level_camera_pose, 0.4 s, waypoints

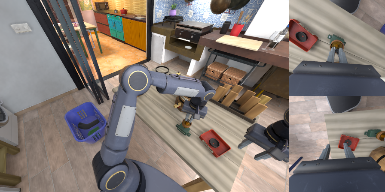R 411 443 142, 0 100 0, -67 0 74, 44. L 257 525 341, 0 100 0, -89 0 45, 13. Base. Camera 657, 0 70 71, 100 0 0
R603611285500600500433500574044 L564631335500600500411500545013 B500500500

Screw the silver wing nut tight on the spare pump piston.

R603611285500600501433500574044 L564631335500600500408500539051
